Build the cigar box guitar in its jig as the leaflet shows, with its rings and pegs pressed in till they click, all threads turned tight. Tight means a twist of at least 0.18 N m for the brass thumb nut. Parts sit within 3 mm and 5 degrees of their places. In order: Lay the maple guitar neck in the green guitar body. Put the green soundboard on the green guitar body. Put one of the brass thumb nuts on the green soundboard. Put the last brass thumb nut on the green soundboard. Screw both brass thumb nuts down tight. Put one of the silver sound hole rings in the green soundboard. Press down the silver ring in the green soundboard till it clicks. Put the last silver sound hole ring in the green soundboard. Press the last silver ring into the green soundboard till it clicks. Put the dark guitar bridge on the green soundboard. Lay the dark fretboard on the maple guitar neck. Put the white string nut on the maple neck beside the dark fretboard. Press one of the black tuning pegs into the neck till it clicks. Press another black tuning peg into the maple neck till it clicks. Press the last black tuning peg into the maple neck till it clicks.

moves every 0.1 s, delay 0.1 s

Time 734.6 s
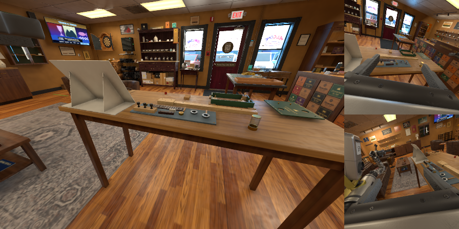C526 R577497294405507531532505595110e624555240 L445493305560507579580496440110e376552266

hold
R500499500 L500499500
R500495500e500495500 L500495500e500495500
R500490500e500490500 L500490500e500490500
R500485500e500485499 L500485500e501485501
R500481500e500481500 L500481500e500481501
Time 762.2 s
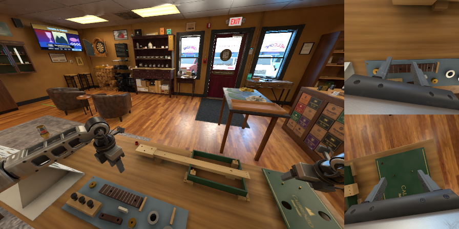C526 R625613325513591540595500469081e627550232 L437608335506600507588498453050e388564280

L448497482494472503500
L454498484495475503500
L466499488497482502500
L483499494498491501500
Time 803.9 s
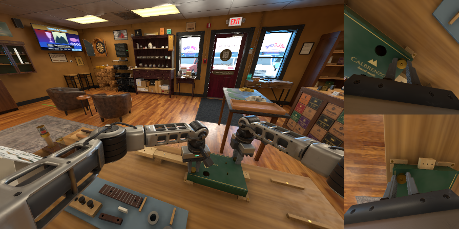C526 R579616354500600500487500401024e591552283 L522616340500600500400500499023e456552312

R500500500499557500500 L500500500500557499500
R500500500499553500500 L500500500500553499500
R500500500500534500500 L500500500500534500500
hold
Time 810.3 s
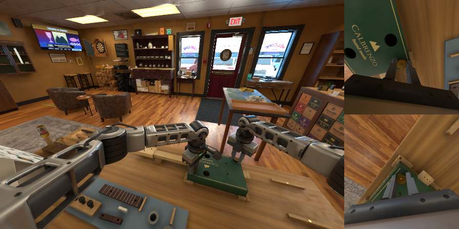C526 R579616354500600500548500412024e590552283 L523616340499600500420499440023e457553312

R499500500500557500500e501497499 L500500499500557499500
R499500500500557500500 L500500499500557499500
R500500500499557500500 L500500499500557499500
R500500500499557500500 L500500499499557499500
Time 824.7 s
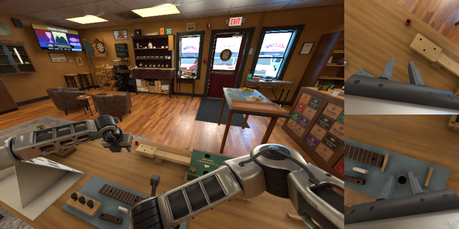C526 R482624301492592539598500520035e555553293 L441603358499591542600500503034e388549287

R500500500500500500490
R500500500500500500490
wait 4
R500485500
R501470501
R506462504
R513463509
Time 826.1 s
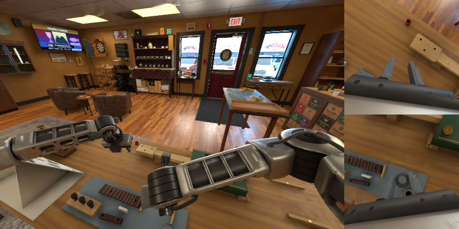C526 R493607308492592539598500520035e568543293 L441604358499591542600500503034e388549287

R546501530e541495486
R545499530
R545501530
R545499531
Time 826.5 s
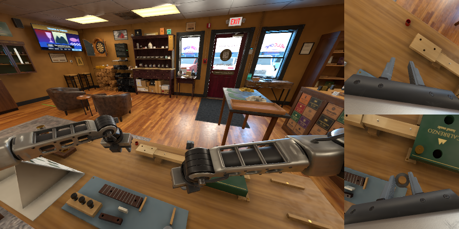C526 R512606321492592539598500521035e586539287 L441603358499591542600500503034e388549287

R546500531
R544502529
R533511522
R520519513
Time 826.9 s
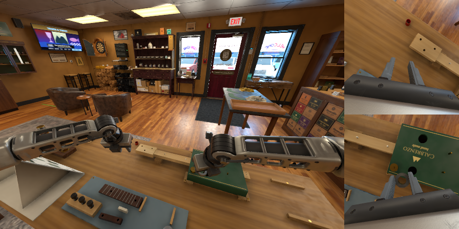C526 R532606334492592539598500521035e598539280 L441603358499591542600500503034e388549287

R509515506
R503506502
hold
hold
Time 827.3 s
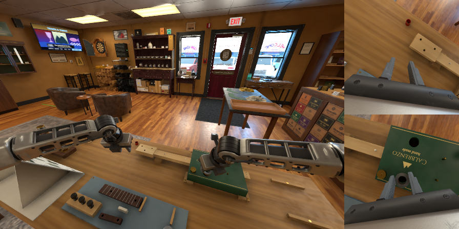C526 R537612338492592539598500521035e600542278 L441603358499591542600500503034e388549287

hold
R500502501
R499504502499501500500
R499505502
R499505502500501500500
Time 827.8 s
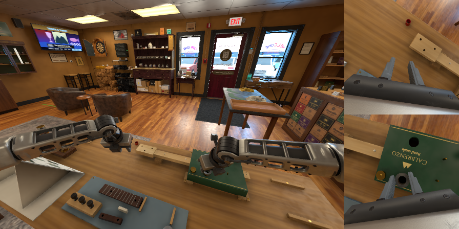C526 R537613339492592539598500520035e599542279 L441603358499591542600500503034e388549287

R500506501
R500506499
R500506499
R500506499499500500500e499498501
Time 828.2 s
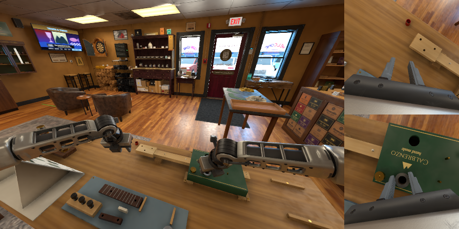C526 R537615339493592539598500519035e599544279 L441603358499591542600500503034e388549287

R500506498e499498501
R501509498498500500500
R501511497
R501514497497500499500
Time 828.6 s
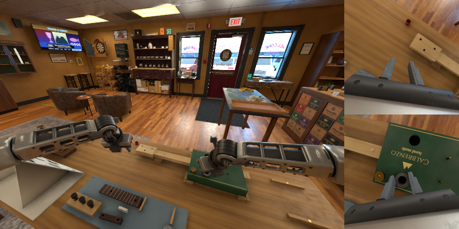C526 R537616339492592539598501519034e599543280 L441603358499591542600500503034e388549287

R501516496
R501518496
R501521495496500500500
R501522495
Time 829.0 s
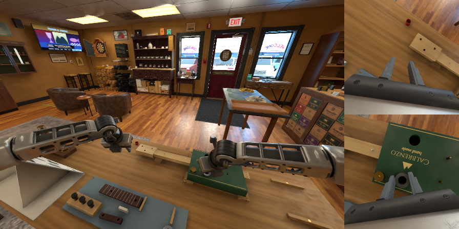C526 R537616339492592539598500519035e598544280 L441603359499591542600500503034e388549288

R501524494495500499500
R500501502500500500500
R501501500498500500500
hold
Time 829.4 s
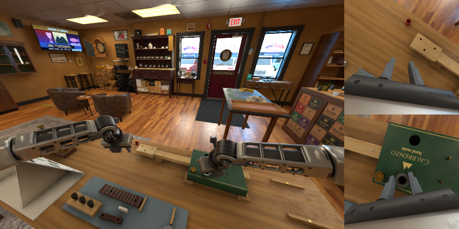C526 R537616339492592539598500519034e598543279 L441604358499591542600500503034e388549287

hold
hold
hold
R500500500500500500500
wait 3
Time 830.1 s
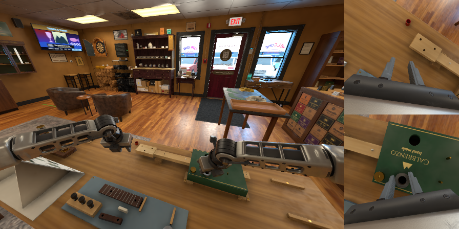C526 R537616339492592538598500519034e598543279 L441603358499591542600500503034e388549287

hold
R500500500500500500513
hold
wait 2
R500497500499500500500
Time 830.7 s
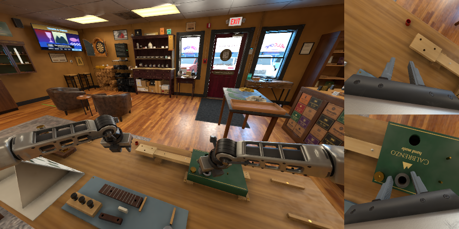C526 R537616339492592538598500519047e598543279 L441603358499591542600500503034e388549287

R500491499498500500500
R500489499
hold
hold
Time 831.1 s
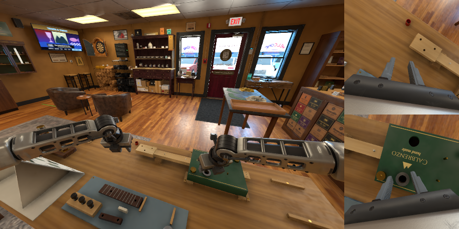C526 R537613339492593537598501519047e599542279 L441603358499591542600500503034e388549287

R500500500
R500500500500500500475
hold
hold
hold
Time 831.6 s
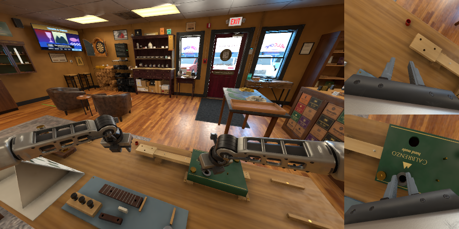C526 R537612339492593537598501519022e599542279 L441603358499591542600500503034e388549287

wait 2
R500501500
R500502501502500499500
R500504501
R500505500
R500505500499500500500
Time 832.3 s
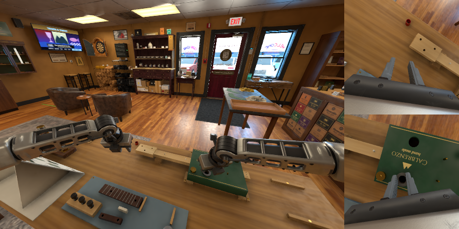C526 R537613339493592538598499519022e598542279 L441603358499591542600500503034e388549287

R500506499
R500509498
R500511498498500500500
R501514498
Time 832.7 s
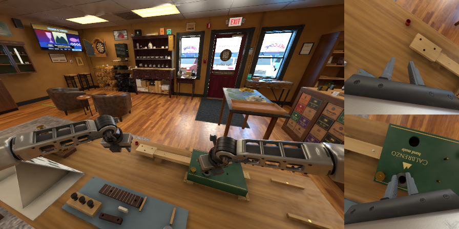C526 R537614339493592538598499519022e598543280 L441603358499591542600500503034e388549287

R501516497
R501518497
R501521496497500499500
R501523496496500499500
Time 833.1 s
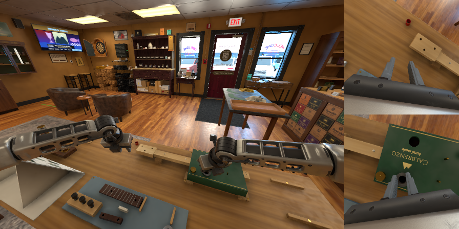C526 R537614340493592538598500519022e598543280 L441603359499591542600500503034e388549288

R501525496
R500501502499500500500
R500501500498500500500
hold
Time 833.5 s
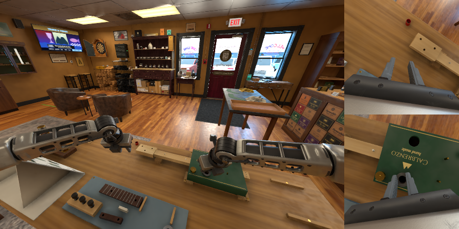C526 R537614339493592538598500519022e598543280 L441603358499591542600500503034e388549287

R500502498
hold
hold
R501489496498500499500
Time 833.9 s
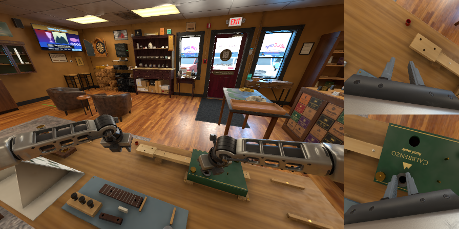C526 R537614339493593537598500519022e598543280 L441603358499591542600500503034e388549287

R500477492498499499503 L500501500
R494472486500497500500
R487477477500495500505
R478487468500492500500
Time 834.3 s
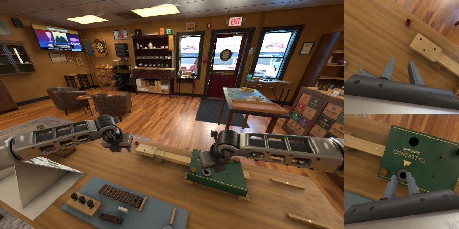C526 R536607336493593535598500521025e600539279 L441603358499591542600500503034e388549287

R471497461500489500505e498497502
R469503458500487501500e494498504
R469504457499487501504
R468504457499488500500
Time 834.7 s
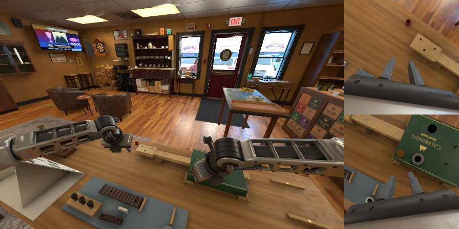C526 R525604320487593534593500535035e599537279 L441604358499591542600500503034e388549287

R468503457500488500505
R468503457500487500500
R469504458500487501506e476504513
R469506460499487501500
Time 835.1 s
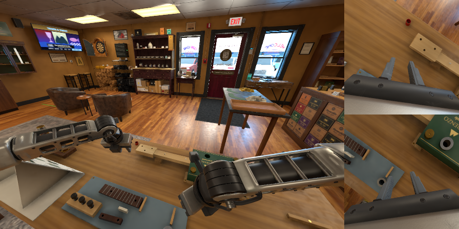C526 R512605302481593531585500552044e593540283 L441604358499591542600500503034e388549287

R470510464499488500500
R476517477500492500500
R484522491
R493516499
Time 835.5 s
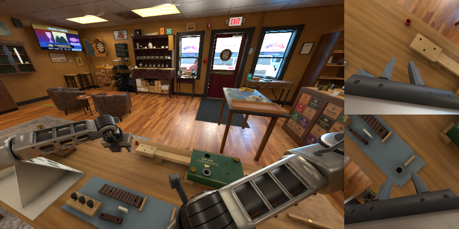C526 R499609287476593527576500565050e581543289 L441603358499591542600500503034e388549287

hold
hold
R500500500
R499502501
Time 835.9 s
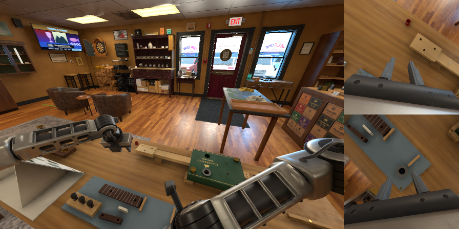C526 R498613287476593527576500565050e579547289 L441603358499591542600500503034e388549287

R497510504
R495519507501499500500
R494522508
R494520507
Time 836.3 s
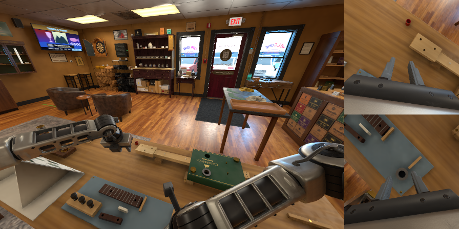C526 R496619289476593528575500566050e578549289 L441603358499591542600500503034e388549287

R496514504e495506500
R498508502
R499504501
hold
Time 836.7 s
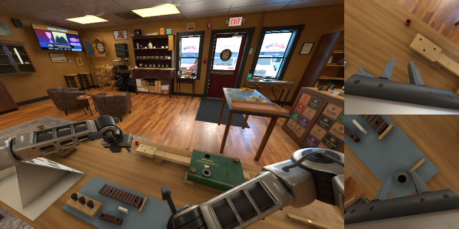C526 R495625290476593528575500566050e576553289 L441604358499591542600500503034e388549287

hold
R500499500500500501492
hold
hold
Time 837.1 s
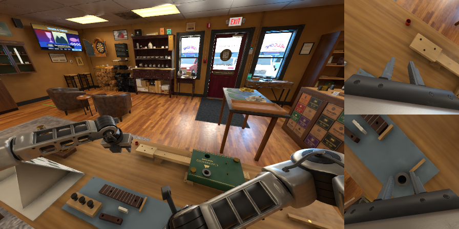C526 R495625291475593528575500566042e576553289 L441604358499591542600500503034e388549287

hold
R500500500500500500460
R500500500500500500460
R500500500500500500490
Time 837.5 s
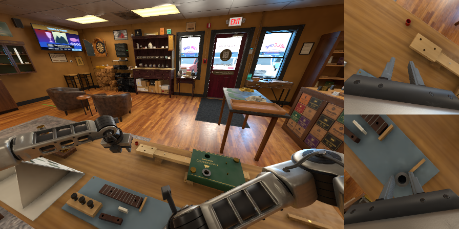C526 R494625291475593528575501566037e576554289 L441604358499591542600500503034e388549287

R500500500500500500490
R500500500500500500490
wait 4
R500486500
R500470501
R504462505500501499500
R509463512500503499500e511473500
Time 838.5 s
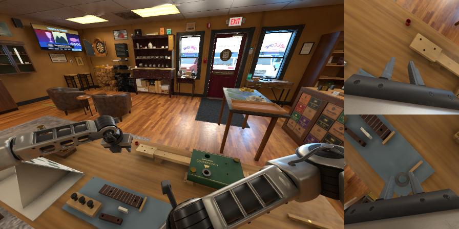C526 R495616291475593528575501566037e577550290 L441604358499591542600500503034e388549287

R518472525500507500500e518477495
R526484538500512500500e522483492
R531494545500515500500
R531498545500515500500
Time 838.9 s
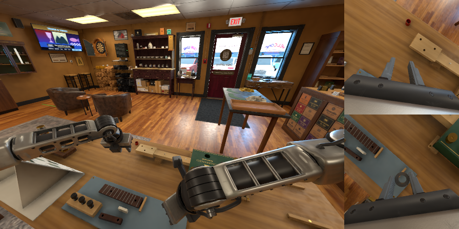C526 R503606303479593531583500556037e584540288 L441603358499591542600500503034e388549287

R531499545501514500500
R532500545501514500500
R532500546500514500500e510499494
R532500545500514500500e505496497
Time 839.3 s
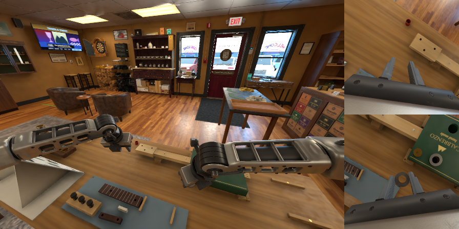C526 R517605323486593535593500537037e592539284 L441603358499591542600500503034e388549287

R532500545501514499500
R532500545501514499500
R532499545500514500500
R531500544500514500500
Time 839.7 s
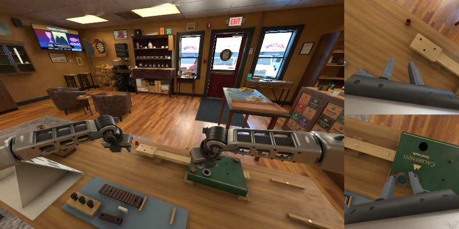C526 R531606342494593537599500517037e593539283 L441603358499591542600500503034e388549287

R531500545501514500500
R530502543501513500500
R523511532501510500500
R515518520501506499500
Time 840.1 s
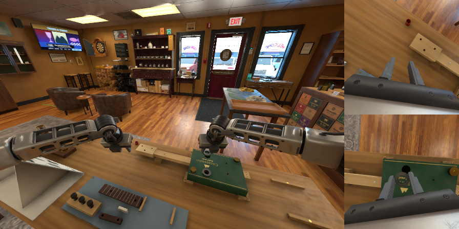C526 R544606360501593538600500497037e589541285 L441603358499591542600500503034e388549287

R507514509
hold
R499500500500500500500
hold
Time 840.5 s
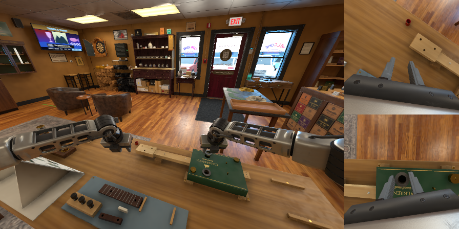C526 R546611364503592538600499494037e587544286 L441603358499591542600500503034e388549287

hold
R500501500
R500502500
R499505500
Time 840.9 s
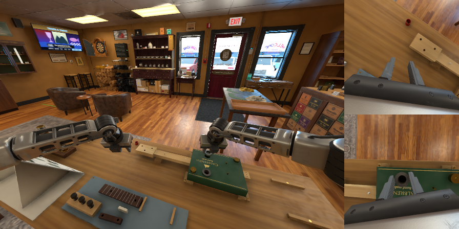C526 R546611364503592538600499494037e586544287 L441603358499591542600500503034e388549287

R498506500500500501500
R499506500
R500505500
R500506500
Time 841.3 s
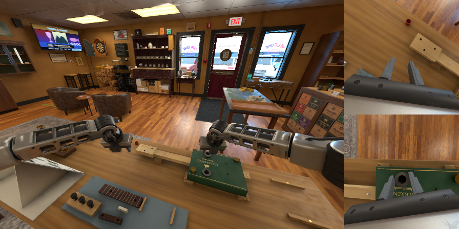C526 R546614364502592538600500494037e586546287 L441603358499591542600500503034e388549287

R500506500
R500505500
R500503500
R500503500
hold
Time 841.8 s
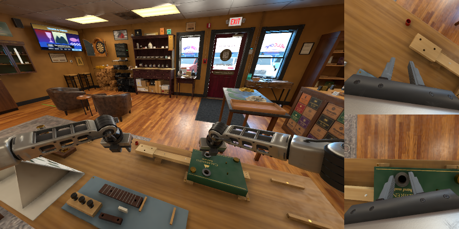C526 R546615364502592538600500493037e586547287 L441603358499591542600500503034e388549287

hold
R500502500500500500510
R500499500
R500493501
R500486502
R500489502
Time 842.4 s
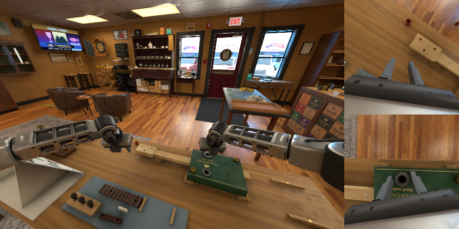C526 R546614364502592538600500493047e586546287 L441603358499591542600500503034e388549287

hold
hold
hold
R500500500500500500475
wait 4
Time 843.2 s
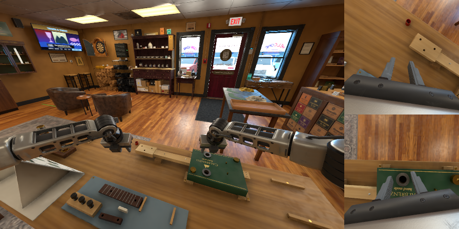C526 R546612365502592538600500494047e586545287 L441603358499591542600500503034e388549287

hold
hold
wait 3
R500501500
R500503500
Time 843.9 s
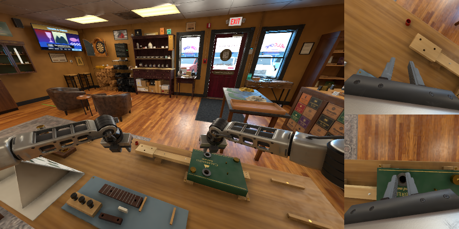C526 R546612365502592538600500494022e586545287 L441603358499591542600500503034e388549287

R500506499
R500506499
R500506499499500500500
R500506499
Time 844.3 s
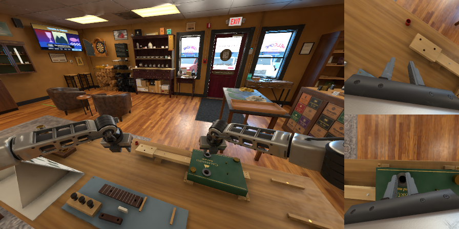C526 R546614365502592538600500494022e586546287 L441603358499591542600500503034e388549287

R500508498
R501510498498500500500
R501513498
R501515497
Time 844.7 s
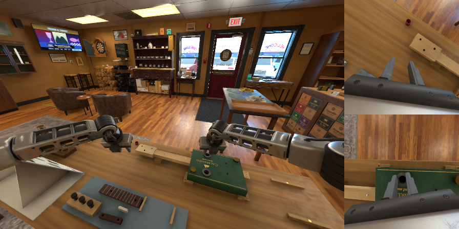C526 R546614365502592538600500494022e586546287 L441603358499591542600500503034e388549287

R501517497497500500500
R501520496
R501522496
R501524496496500499500
